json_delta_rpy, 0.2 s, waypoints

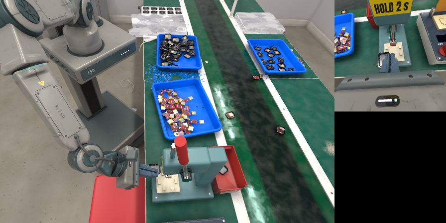R 679 -211 90, 53 54 -65, 71 -71 -1, 3. Camera 823 -370 696, -36 50 -79, 76 65 6

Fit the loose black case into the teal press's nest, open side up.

{"arm": {"position": {"x": 15.2, "y": -17.1, "z": -12.6}, "rotation": {"roll": -0.1, "pitch": -0.1, "yaw": -0.3}, "grip": 0.00}}
